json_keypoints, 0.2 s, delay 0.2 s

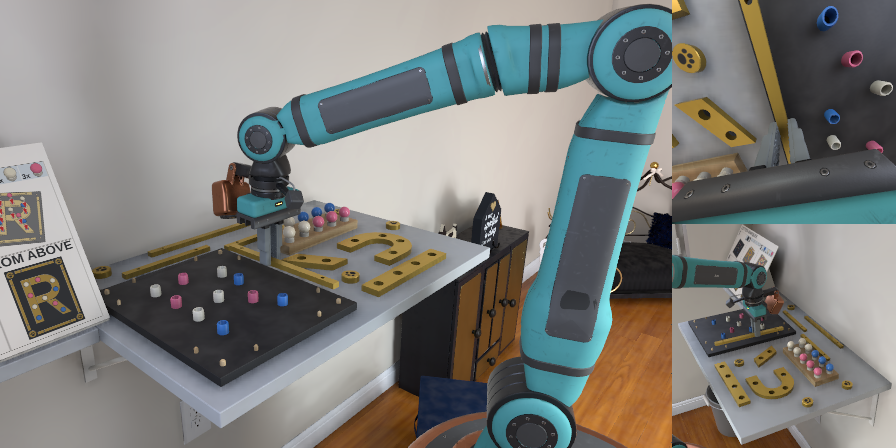R 518 135 48, 3 -1 -100, 16 99 0, 13. Camera -68 849 437, 50 -80 -33, -85 -53 1
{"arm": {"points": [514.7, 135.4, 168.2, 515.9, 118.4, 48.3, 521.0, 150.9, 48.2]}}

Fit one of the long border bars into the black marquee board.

{"arm": {"points": [523.3, 133.7, 168.6, 526.4, 123.1, 48.7, 529.6, 142.9, 48.7]}}
